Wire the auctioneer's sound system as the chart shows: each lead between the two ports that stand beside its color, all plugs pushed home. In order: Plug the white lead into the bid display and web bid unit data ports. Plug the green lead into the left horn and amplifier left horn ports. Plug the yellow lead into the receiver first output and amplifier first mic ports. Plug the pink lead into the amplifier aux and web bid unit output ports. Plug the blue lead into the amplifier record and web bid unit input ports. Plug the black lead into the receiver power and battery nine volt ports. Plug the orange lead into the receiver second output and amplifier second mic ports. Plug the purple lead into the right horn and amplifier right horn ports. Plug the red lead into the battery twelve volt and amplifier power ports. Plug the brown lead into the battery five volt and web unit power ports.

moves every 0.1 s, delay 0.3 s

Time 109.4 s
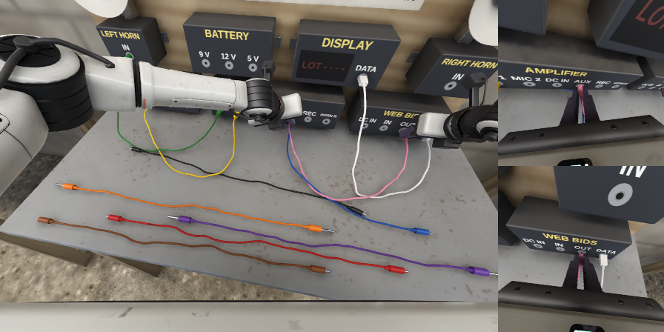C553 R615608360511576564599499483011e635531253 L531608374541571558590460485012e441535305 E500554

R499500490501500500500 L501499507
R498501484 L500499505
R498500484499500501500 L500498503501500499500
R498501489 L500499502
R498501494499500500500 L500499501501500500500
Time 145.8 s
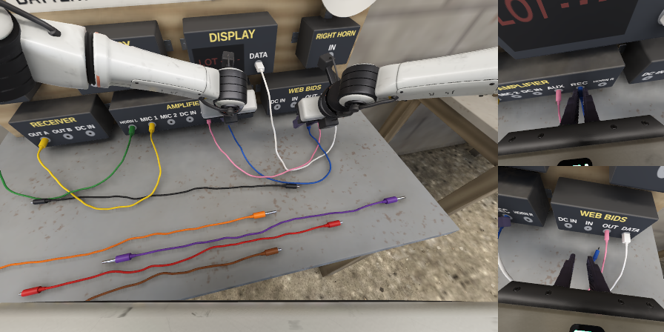C554 R539608369487581558598500522030e602519291 L482607376486577562598500522011e431523302 E500554

R500500500501500500500
hold
hold
hold
R502501503500505500500
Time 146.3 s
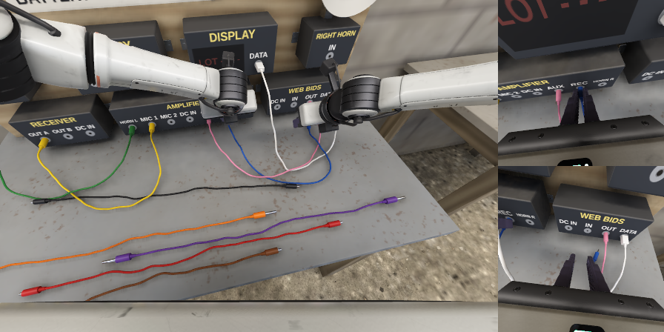C554 R539607369486577562598500522030e605521290 L482607376486577562598500522011e431523302 E500554

R503503506500510500500
R504504508500514500500
R506505510501517500500
R506506509500518500500
R506505509500518500500
R506505509500518500500
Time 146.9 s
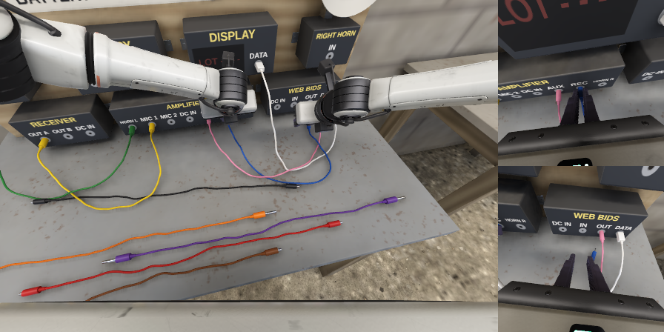C554 R541608372494577564600500509030e601523293 L482607376486577562598500522011e431523302 E500554

R506505509500517500500
R507506508500515500500
R508505507501512500500
R510505504500507500500
R511506503500502500500
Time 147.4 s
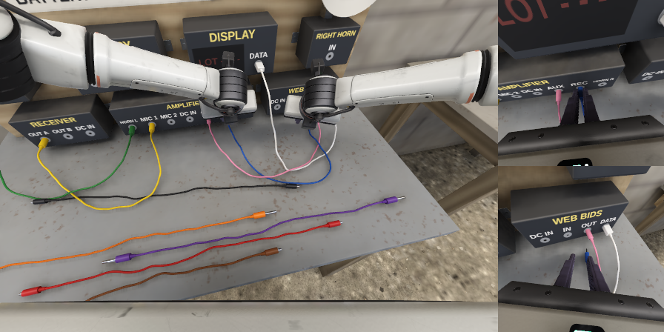C554 R544612377516577562597500475030e590527299 L482607376486577562598500522011e431523302 E500554

R509508502
R505510501
R502510500
R501508500
R500504500
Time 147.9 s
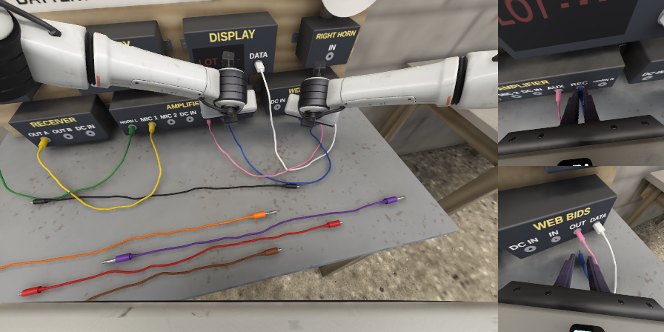C554 R549615379523577560593500463030e588530300 L482607376486577562598500522011e431523302 E500554

hold
hold
R500501500500500500470
hold
hold
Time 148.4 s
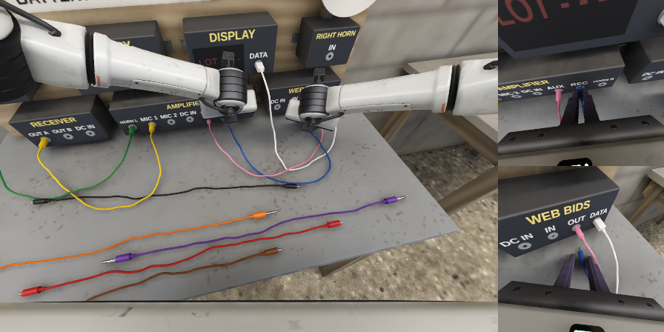C554 R550618380523577560593500463030e588532300 L482607376486577562598500522011e431523302 E500554

hold
hold
hold
R499501500
hold
hold
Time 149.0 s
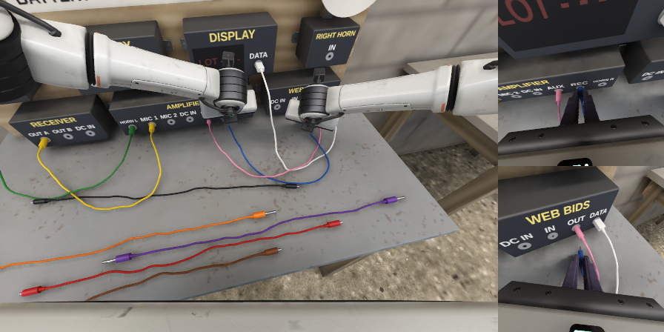C554 R550618380523577560593500463011e588532300 L482607376486577562598500522011e431523302 E500554

R496498499500497500500
R492495498500493500500
R489490498500489500500
R487487497500486500500
R487487498500485500500
R490489500500484500500
R493491501500484500500
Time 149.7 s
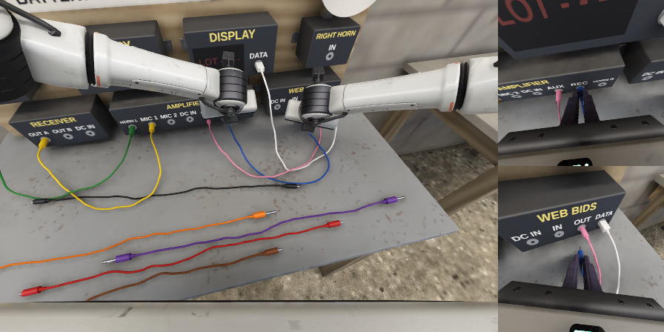C554 R547616379518577562596500473011e590530299 L482607376486577562598500522011e431523302 E500554

R495492502500485500500
R495492503500485500500
R495493503500485501500
R496494502500488501500
R498496501500493500500
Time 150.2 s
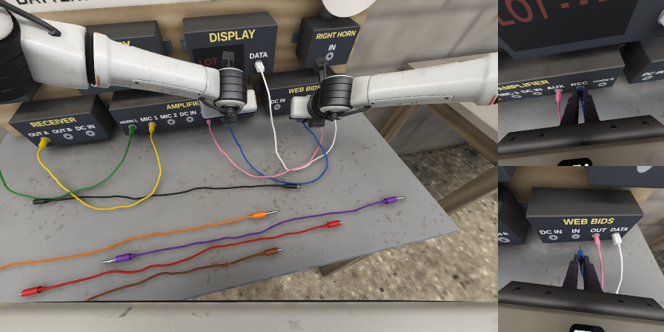C554 R542610379499577564600500502011e597526296 L482607376486577562598500522011e431523302 E500554

R498498501500496500500
R499499501500498500500
hold
hold
hold
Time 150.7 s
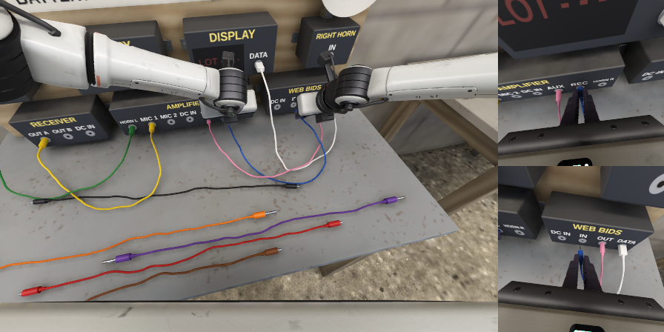C554 R540608380486577563598500521011e601524293 L482607376486577562598500522011e431523302 E500554

R500500500500504500500
R500500501500508500500
R499500501500509500500
R499499501500508499500
R500500501500505499500
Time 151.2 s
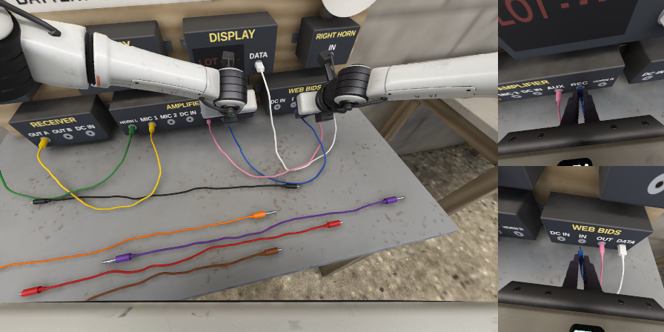C554 R540608380488577563598501518011e601524293 L482607376486577562598500522011e431523302 E500554

R500500501500503500500
hold
hold
hold
R499500504
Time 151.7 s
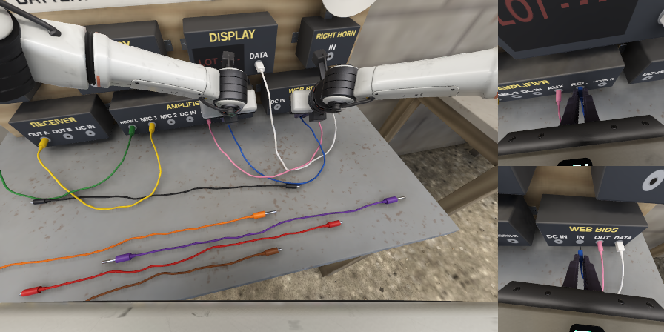C554 R540608380496577564600500507011e597524296 L482607376486577562598500522011e431523302 E500554

R499500508500501500500
R498500509
R498500509
R499499508
R500499508
hold
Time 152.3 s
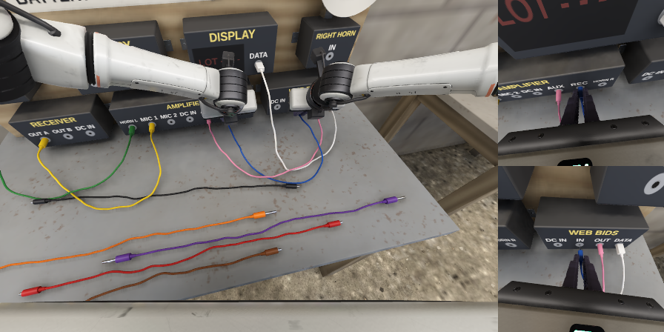C554 R539608383496577564600500506011e595525297 L482607376486577562598500522011e431523302 E500554

hold
hold
R501499506
R500499510502501500500
R499499513
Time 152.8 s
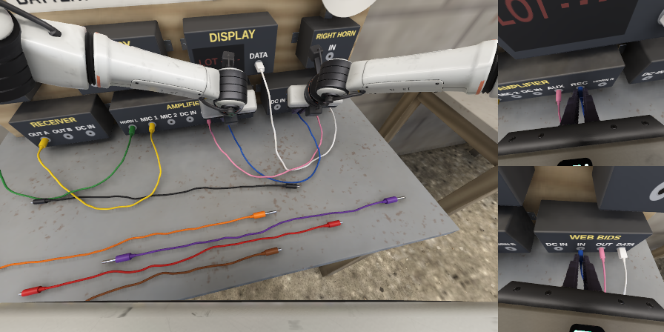C554 R538608385496577564600500507011e593525298 L482607376486577563598500522011e431523302 E500554

R499499516503500500500 L500500500
R498499519
R498499519504500501500
R497499520 L500500500
hold
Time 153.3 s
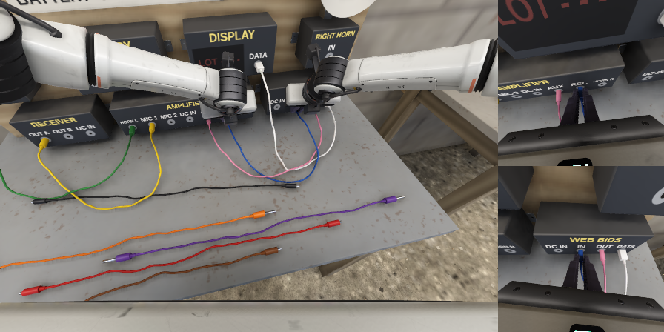C553 R538608387496578563600500506011e592526299 L482608377486577563598500522011e431524303 E500554

L499500500
hold
hold
R496499520506500501500 L499500500
R495499521
L500500500
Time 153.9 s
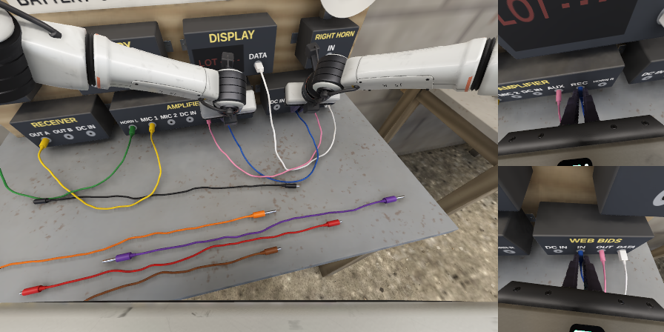C553 R537608388496578562600500506012e590526300 L482607377486576563598499522011e431524303 E500554

hold
hold
R497500509504500502500
R499500501502500502515e504497498 L500500500500500500516
R499500500
hold
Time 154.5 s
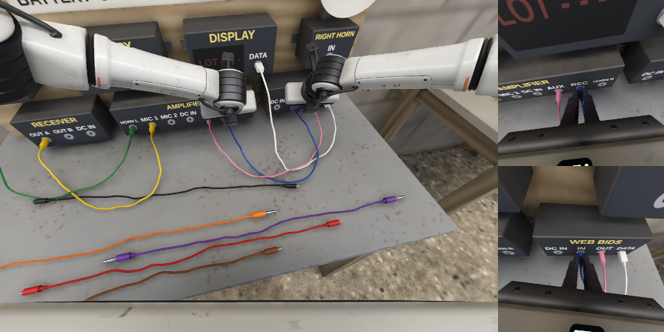C553 R537608389497578563600499506012e590526300 L482607377486576563598500522011e431524303 E500554

L499500501500499501500
R499500500
hold
L499500500500500500500
hold
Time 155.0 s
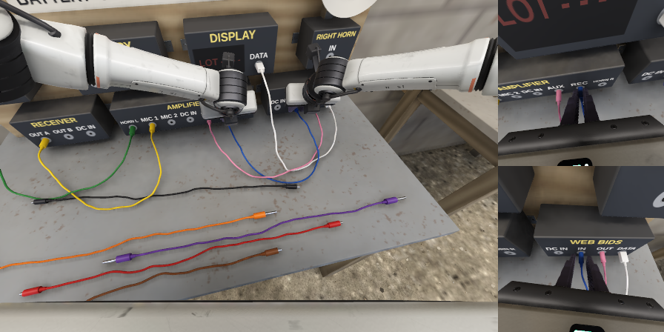C554 R537608388496577564600500506027e591525298 L482608376486577563598500522011e432523302 E500554

hold
hold
hold
R500501500500498500500
R501501501500495500500
R501501502500492500500
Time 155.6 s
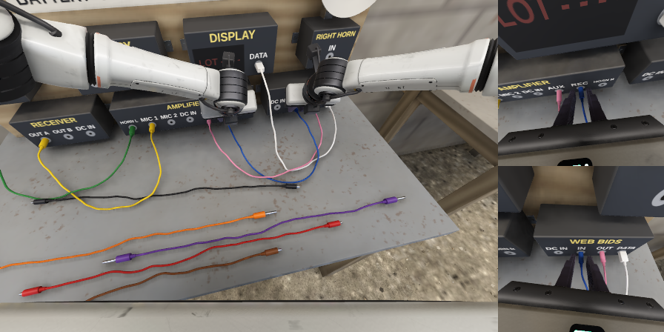C554 R537608388496576564600500506027e591526298 L482607376486577563598500522027e432523302 E500554

R501501502500491500500
R501501501500492500500
R500501501500494500500
hold
hold
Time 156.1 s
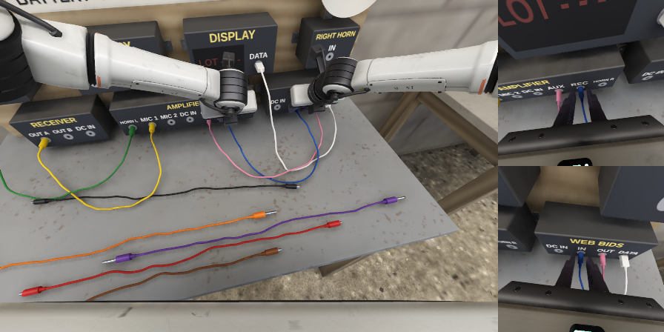C554 R538608388488576563598500518027e594526297 L482608376486577563598500522027e432523302 E500554

hold
R500500500500500500473
hold
hold
hold
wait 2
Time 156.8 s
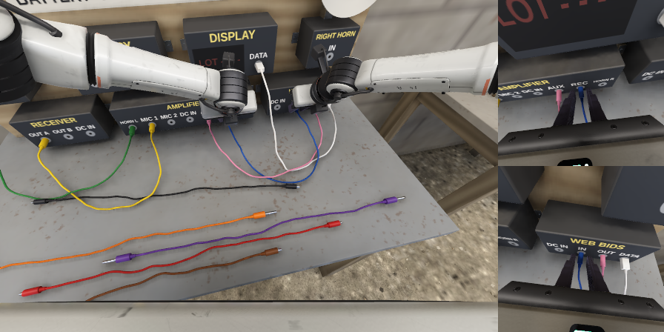C554 R538609389486577563598500522019e595526297 L482608376486577563598500522027e432523302 E500554

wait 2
R500500505501500500500
R499500509
R498500514502500500500 L500501501
R497500517
hold
R497500517504500501500 L499503502
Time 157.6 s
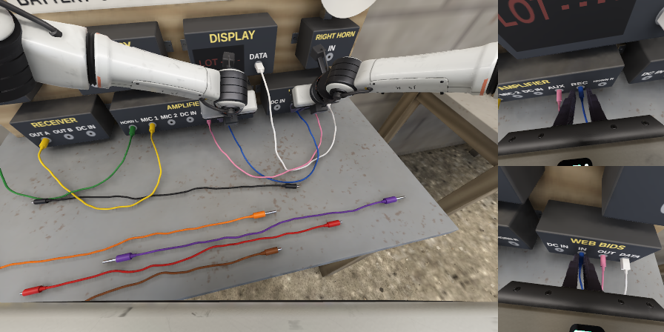C553 R537609389485577562597501522012e594526298 L482607376486576563598500522027e432524303 E500554

hold
hold
R498500509503500500500 L500503501
R500500502502500500516 L500503500
R501500500 L501501500
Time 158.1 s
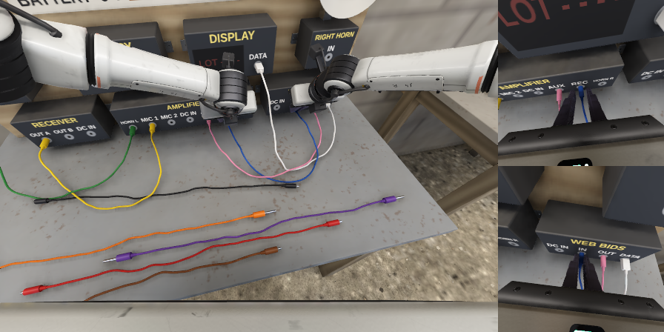C553 R537609390486577562598500522012e593527299 L482607377486576563598500522027e431524303 E500554

hold
hold
hold
hold
R500499499 L500500499
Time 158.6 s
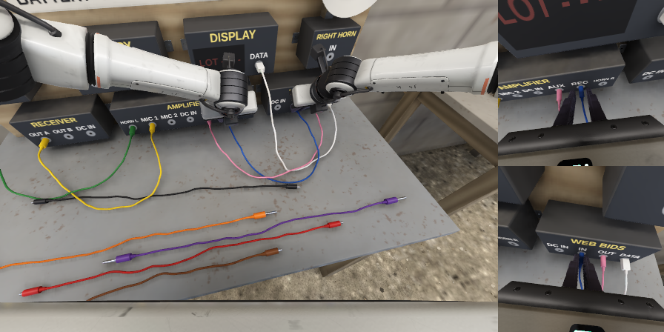C554 R538609389486577562598500522016e595526297 L482608376486577563598500522027e432523302 E500554

R501496496 L501497496
R502492491 L502492491500500500503
R504486483500501500500 L503485484
R506481477499503500500 L502481478500499500500
R508482475499507500500 L498482478500497500500
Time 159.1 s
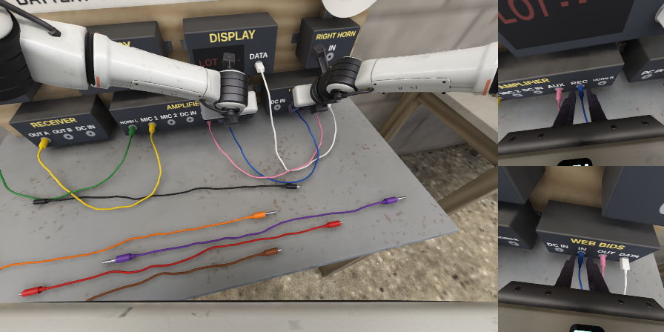C554 R538608388486576563598500522028e596526296 L482607375486577563598500522027e431523302 E500554

R510485476500511500500 L495486480500495500500
R511489478500515500500 L491490483500494500500
R512493478500517500500 L489493485499493500500
R512494479500518500500e496491500 L488494486499493500500
R513494479499519500500 L488494486500493500500
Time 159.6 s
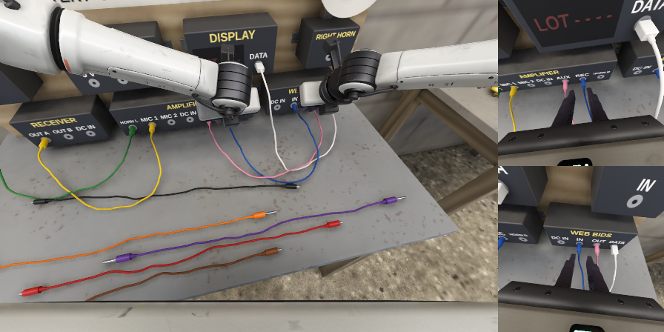C554 R542599376492576564599500512028e603520291 L482598364483576563597500526030e429516300 E500554

R513493478499519500500 L487494487500493500500
R512494477500518500500 L487494487500493501500
R512494478500518499500 L488495486500493501500
R512493478499519499500 L488494486500493500500
R512494477499519500500 L488494486500493500500
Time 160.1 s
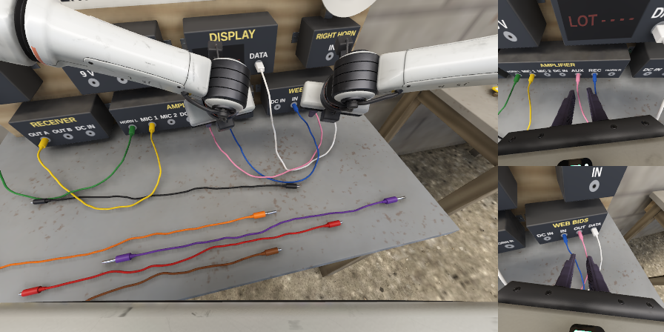C554 R549595364514577563597501477028e602516291 L476594356476577560592499538030e425512299 E500554

R512494476500518500500 L488494486499493500500
R512494476500518500500 L488494486499493500500
R511493477500518500500 L488494486500493500500
R511493477499518500500 L488494486500493500500
R512494476499519500500 L488494487500492500500
